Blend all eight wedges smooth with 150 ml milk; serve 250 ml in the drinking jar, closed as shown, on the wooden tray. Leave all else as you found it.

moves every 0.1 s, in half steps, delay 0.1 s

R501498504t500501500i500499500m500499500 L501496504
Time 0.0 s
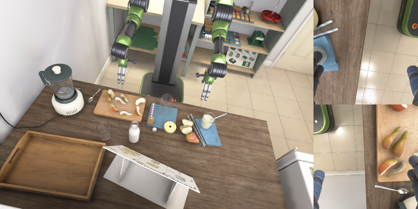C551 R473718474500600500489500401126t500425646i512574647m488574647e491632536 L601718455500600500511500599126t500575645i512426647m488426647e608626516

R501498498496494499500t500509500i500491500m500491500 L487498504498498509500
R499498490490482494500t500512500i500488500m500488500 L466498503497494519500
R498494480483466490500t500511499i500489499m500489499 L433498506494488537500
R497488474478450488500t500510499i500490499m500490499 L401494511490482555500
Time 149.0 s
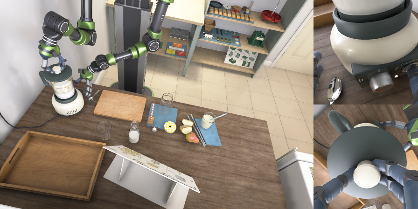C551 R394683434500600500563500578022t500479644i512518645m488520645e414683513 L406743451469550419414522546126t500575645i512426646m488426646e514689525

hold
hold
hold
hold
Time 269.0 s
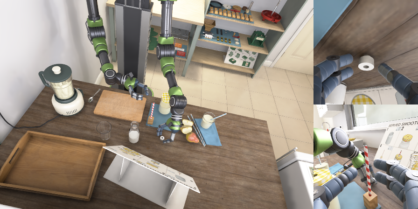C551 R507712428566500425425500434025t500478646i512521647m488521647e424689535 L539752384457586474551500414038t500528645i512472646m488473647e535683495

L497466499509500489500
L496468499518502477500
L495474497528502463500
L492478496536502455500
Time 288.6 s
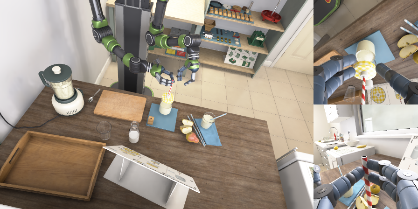C551 R543692438568498427427501432003t500490645i512509646m488510646e434687530 L565704455474594477566500425030t500524645i512477646m488477647e519690541

R497574503
R497570503
R498556501
R498544501
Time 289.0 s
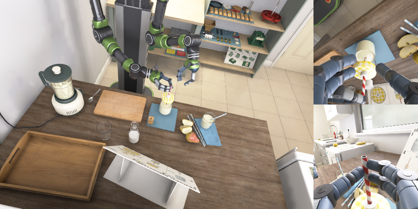C551 R543704438568498427427501432003t500490645i512509646m488510646e435687529 L565704455474594477566500425030t500524645i512477646m488477647e519690541

R498534501
R499528503t500508497i500493497m500493497
R499518503t500503499i500497499m500498499
R499510503t500499500i500501500m500501500
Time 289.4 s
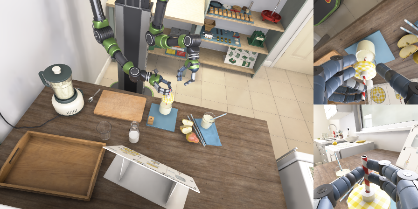C551 R543710437568498427427501432003t500489645i512510647m488510646e437686528 L565704455474594477566500425030t500524645i512477646m488477647e519690541

Rt500498500i500502500m500502500
Rt500497500i500503500m500503500
Rt500496500i500504500m500504500
Rt500488500i500512500m500511500
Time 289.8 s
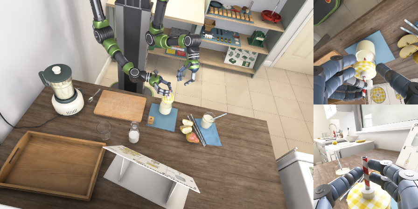C551 R543711437568498427427501432009t500487645i512512647m488513647e437686528 L565704455474594477566500425030t500524645i512477646m488477647e519690541

Rm500511500
Rm500508500
hold
hold
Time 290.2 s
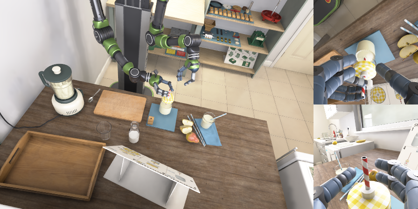C551 R543711437568498427427501432031t500476645i512523647m488523647e437686528 L565704455474594477566500425030t500524645i512477646m488477647e519690541

hold
R496498506t500496500i500504500m500504500
R486498515t500488500i500512500m500512500
R475498527t500480500i500520500m500520500
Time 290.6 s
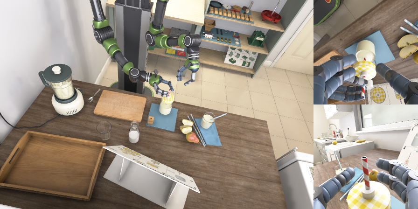C551 R543711438568498427427501432040t500471646i512528647m488528647e436687528 L565704455474594477566500425030t500524645i512477646m488477647e519690541

R464500539t500475500i500525500m500525500
R458500545t500480500i500521500m500521500
R455502549503500501500
R455502549506500504500
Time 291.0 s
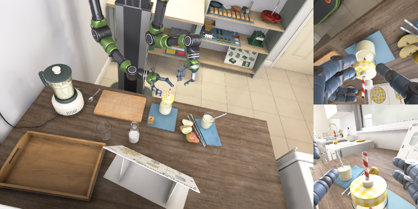C551 R538711443568498427427501432088t500447646i512552647m488552647e432688533 L565704455474594477566500425030t500524645i512477646m488477647e519690541

R459508547511500509500
R462514544515502514500
R468520538521504520500
R478524530526506523500
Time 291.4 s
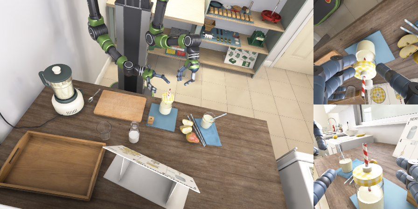C551 R532713450568506427427501432093t500445646i512555647m488555647e425690541 L565704455474594477566500425030t500524645i512477646m488477647e519690541

R487528519532508525500
R497528511533512525500
R506530504534514527500
R515528499532516527500
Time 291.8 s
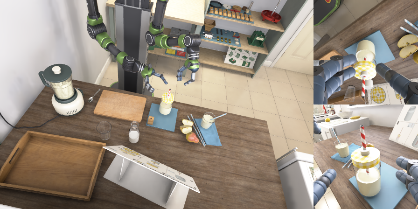C551 R530718453561530427423502436093t500444646i512555647m488555647e423690544 L565704455474594477566500425030t500524645i512477646m488477647e519690541

R521528493532516525500
R526528489531518524500
R528524489528518522500
R528520489525518519500
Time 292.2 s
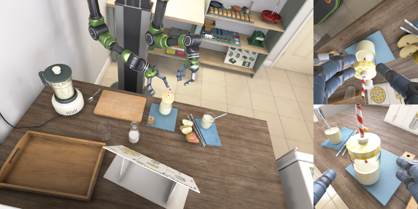C551 R533723451550549429418501443093t500444646i512555647m488555647e428690540 L565704455474594477566500425030t500524645i512477646m488477647e519690541

R521512493517514513500
hold
R503500501
hold
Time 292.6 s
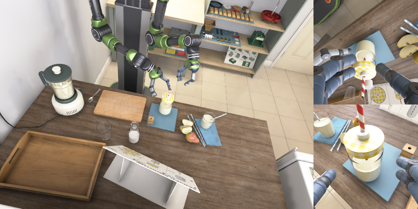C551 R536725450542557430414500449093t500444646i512555647m488555647e432689537 L565704455474594477566500425030t500524645i512477646m488477647e519690541

hold
hold
R507508489
R515518476
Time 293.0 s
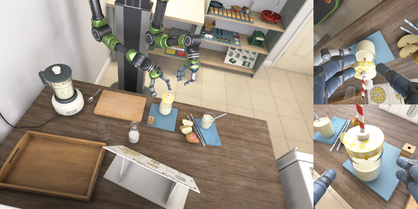C551 R536725450542557430414500449093t500444646i512555647m488555647e432689537 L565704455474594477566500425030t500524645i512477646m488477647e519690541

R522528465
R527532460
R526534458
R526534458t500503500i500497500m500497500
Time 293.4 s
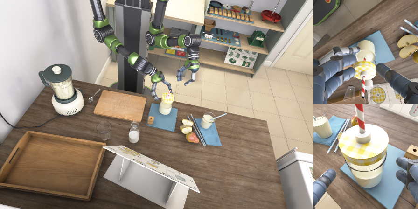C551 R540730444542557430414500449093t500444646i512555647m488555647e437687531 L565704455474594477566500425030t500524645i512477646m488477647e519690541

R522530463t500504500m500496500
R517526469t500504500i500496500
R510516480t500504500i500496500m500496500
Rt500504500i500496500m500496500
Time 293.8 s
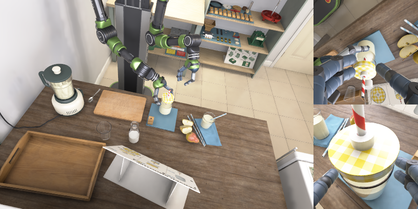C551 R543735438542557430414500449085t500449646i512551647m488551647e443685526 L565704455474594477566500425030t500524645i512477646m488477647e519690541

R501502497t500504500i500496500m500496500
Rt500504500i500496500m500496500
Rt500504500i500496500m500496500
Rt500504500i500496500m500496500
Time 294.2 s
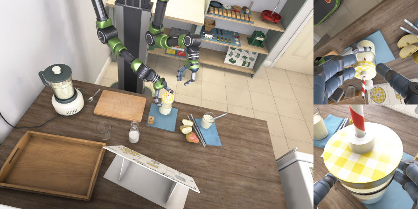C551 R544735438542557430414500449077t500453646i512547647m488547647e443684525 L565704455474594477566500425030t500524645i512477646m488477647e519690541

Rt500505500i500501500m500495500
Rt500507500i500495500m500495500
Rt500523496i500482498m500483498
Rt500537490i500469495m500470495
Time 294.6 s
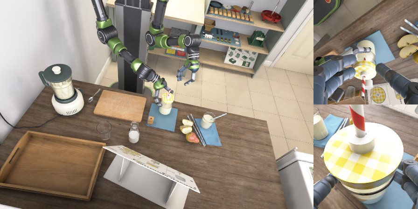C551 R544735438542557430414500449072t500457646i512546647m488545647e443684525 L565704455474594477566500425030t500524645i512477646m488477647e519690541

Rt500540488i500467494m500467494
Rt500541487i500464493m500464493
R498496501t500540487m500464492
R498482501
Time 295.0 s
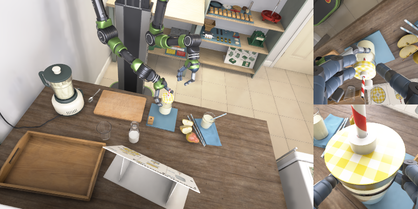C551 R544735438542557430414500449070t500458645i512545647m488545647e443684525 L565704455474594477566500425030t500524645i512477646m488477647e519690541

R498464501500500500500
R495446497
R491432490
R474422479500498500500
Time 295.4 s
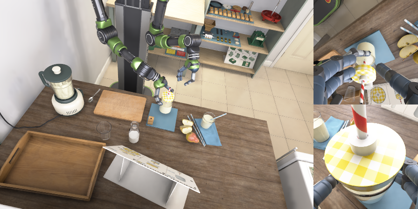C551 R543730437542558430414500449070t500458645i512545647m488545647e442685526 L565704455474594477566500425030t500524645i512477646m488477647e519690541

R457414466
R434414461
R415418459
R399428468
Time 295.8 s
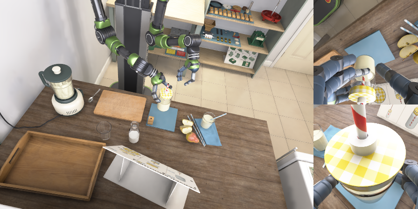C551 R535717431543558431415500448070t500459645i512545647m488545647e439685525 L565704455474594477566500425030t500524645i512477646m488477647e519690541

R389436477
R382448493500504500500
R379454508498508501500
R378464527498514501500
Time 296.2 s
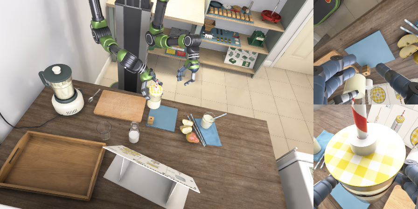C551 R520710428542558430414501448070t500459645i512545647m488545647e433687528 L565704455474594477566500425030t500524645i512477646m488477647e519690541

R382470543498518501500
R387476558500522500500
R392480569500526500500
R398482574500528500500
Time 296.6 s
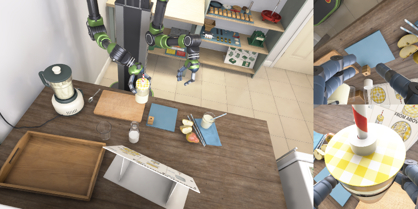C551 R502705434536558427410500456070t500459645i512545647m488545647e424690538 L565704455474594477566500425030t500524645i512477646m488477647e519690541

R406484573498528501500
R424484563497524499500
R443488550497520499500
R466492532
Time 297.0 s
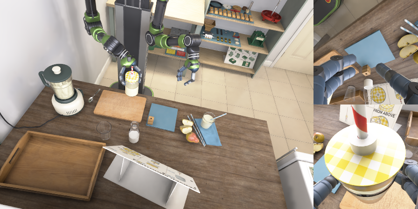C551 R487703445524558422404500470070t500459645i512545647m488545646e414690556 L565704455474594477566500425030t500524645i512477646m488477647e519690541

R483494518
hold
hold
hold
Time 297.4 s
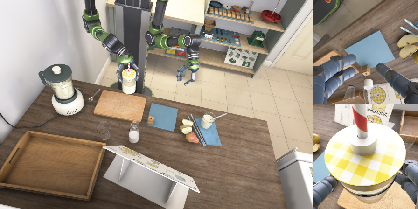C551 R485703447522557421404500473070t500459645i512545647m488545647e412690558 L565704455474594477566500425030t500524645i512477646m488477647e519690541

hold
B504506500
B511515500
B519527500
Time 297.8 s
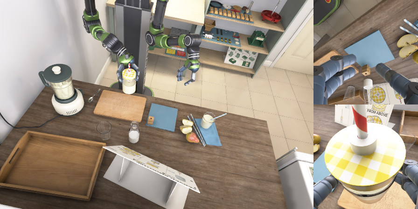C551 R486702446522557421404501473070t500459645i512545647m488545646e414690556 L566703453474594477566500425030t500524645i512477646m488477647e522690539

B526537500
B532545500
B536550500
B538553500
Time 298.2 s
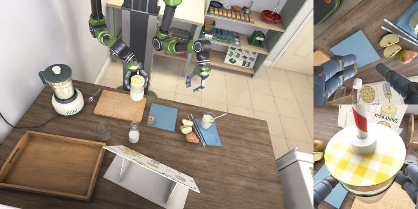C551 R502703430522557421404500473070t500459645i512545647m488545647e430690541 L582704437474594477566500425030t500524645i512477646m488477647e537690524

R497498503 B537553500
B535549500
B532544500
B527537500
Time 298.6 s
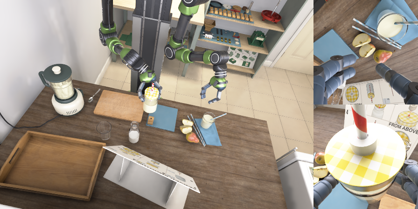C551 R519703413522558421404500473070t500459645i512545647m488545647e444690527 L599704421474594478566500425030t500524645i512477646m488477647e551690510

R496494506500500500500 B520528500
B512517500
R494494508
hold
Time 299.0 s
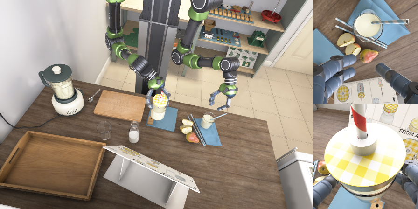C551 R528703404522558421404500473070t500459645i512545647m488545647e455690517 L608704412474594478566501425030t500524645i512477646m488477647e562690499

hold
hold
hold
hold
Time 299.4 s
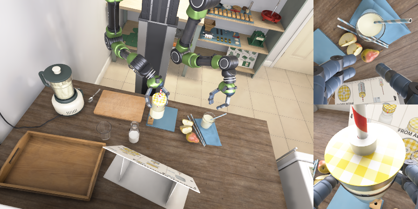C551 R527703406522557421404500473070t500459645i512545647m488545647e455690517 L607703413474594477566500425030t500524645i512477646m488477647e562690499

hold
hold
hold
R482482497500504500500
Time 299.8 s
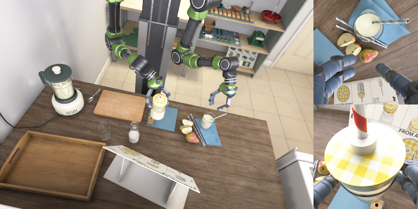C551 R527703405522558421404500473070t500459645i512545647m488545647e455690516 L607704413474594477566500425030t500524645i512477646m488477647e562690499

R464468487500508500500
R441448473500514500500
R421434465498518501500
R402426457498522501500
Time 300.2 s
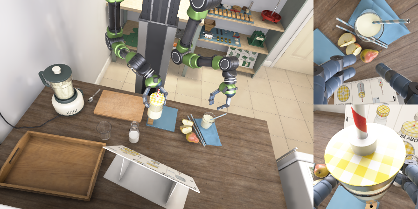C551 R522698402519558421403500477070t500459645i512545647m488545647e456690516 L607704413474594477566500425030t500524645i512477646m488477647e562690499

R390428452498526501500 L499498503
R380438449498530501500
R376452444498532501500
R372466439500534500500
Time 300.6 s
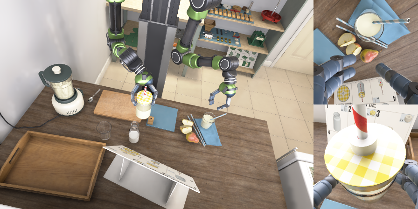C551 R503688393506557418400500493070t500459645i512545647m488545647e459690513 L607704413474594477566500425030t500524645i512477646m488477647e562690499

R371478435500534500500
R371488433500534500500
R371498433498532501500
R371508435499532503500
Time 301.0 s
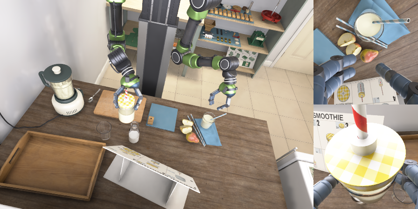C551 R485685384494558419400501508070t500459645i512545647m488545647e461691509 L607704413474594477566500425030t500524645i512477646m488477647e562690499

R371516435499532503500
R376528431499530503500
R379534426498530501500
R386544422500528500500
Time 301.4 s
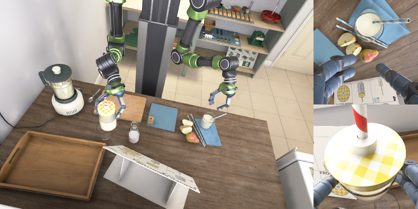C551 R463689371479557421403500526070t500459645i512545647m488545647e461690500 L607704413474594477566500425030t500524645i512477646m488477647e562690499

R393550417500526500500
R399558415500524500500
R405564416498522501500
R411574420498520501500
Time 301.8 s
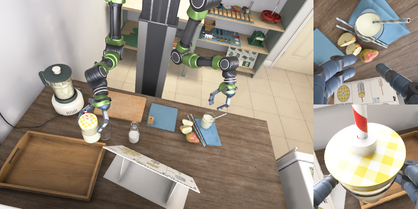C551 R446698357469558425408500539070t500459645i512545647m488545647e459689489 L607704412474594477566500425030t500524645i512477646m488477647e562690499

R421584425498518501500
R438590440500514500500
R457590457501510502500
R475584477
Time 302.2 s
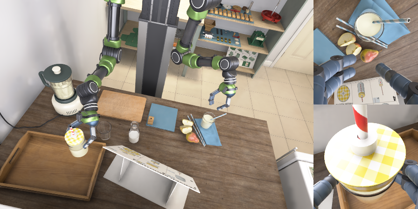C551 R435712347463558427411500546070t500459645i512545647m488545647e456687480 L607704412474594477566500425030t500524645i512477646m488477647e562690499

R489578491
R498574501
R501570504
R503564503
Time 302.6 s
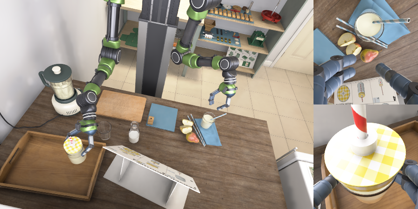C551 R433725345461557428412500547070t500459645i512545647m488545647e456686479 L607704413474594477566500425030t500524645i512477646m488477647e562690499

R503554501
R503536501
hold
R501504504
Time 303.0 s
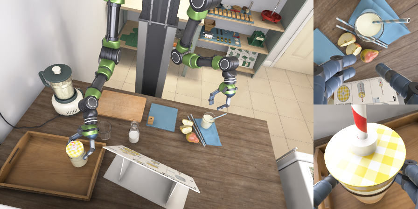C551 R433732345461557428412500547070t500459645i512545647m488545647e455686478 L607704413474594477566500425030t500524645i512477646m488477647e562690499

hold
hold
hold
hold
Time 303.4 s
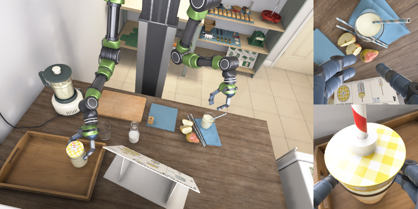C551 R433732345461557428412500547070t500459645i512545647m488545647e455686478 L607704413474594477566500425030t500524645i512477646m488477647e562690499

hold
hold
R503496503
hold
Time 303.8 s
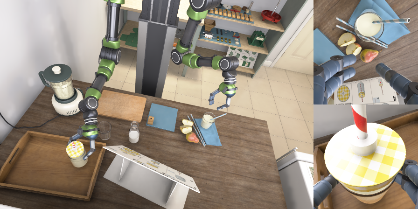C551 R433732345461557428412500547070t500459645i512545647m488545647e455686478 L607704413474594477566500425030t500524645i512477646m488477647e562690499

hold
R501498502
R501500502
R501504502
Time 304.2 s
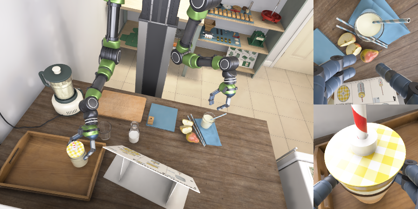C551 R434733345461557428412500547070t500459645i512545647m488545647e455686478 L607704413474594477566500425030t500524645i512477646m488477647e562690499

R501506502
R501508504
R501510504
R501510504
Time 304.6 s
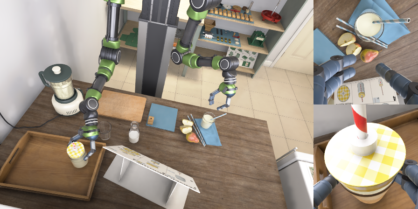C551 R434735345461557428412500547070t500459645i512545647m488545647e455686477 L607704413474594477566500425030t500524645i512477646m488477647e562690499

R501510502
R501508502
R501512504
R501496504
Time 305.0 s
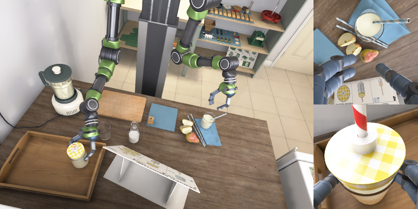C551 R434735345461557428412500547070t500459645i512545647m488545646e455686477 L607704413474594477566500425030t500524645i512477646m488477647e562690499

hold
hold
hold
hold
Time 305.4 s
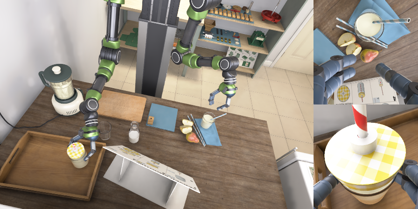C551 R434735345461557428412500547070t500459645i512545647m488545646e455686477 L607704412474594478566500425030t500524645i512477646m488477647e562690499

hold
hold
hold
R501496502
